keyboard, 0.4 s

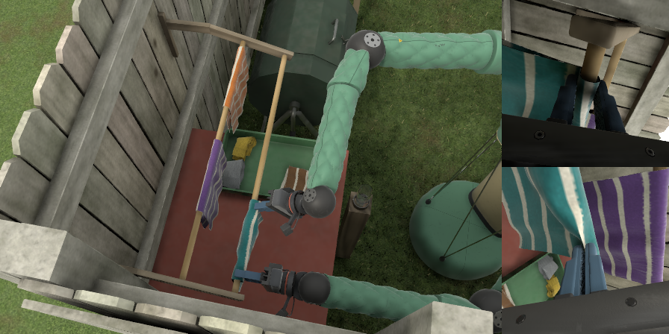R -79 1295 454, -78 60 16, -59 -80 12, 2. L -136 1309 261, -98 8 20, -8 -100 1, 21. Base. Camera 1820, -7 91 41, 100 8 0

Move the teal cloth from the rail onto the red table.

R> x2 L> d8 r1 s1 x3
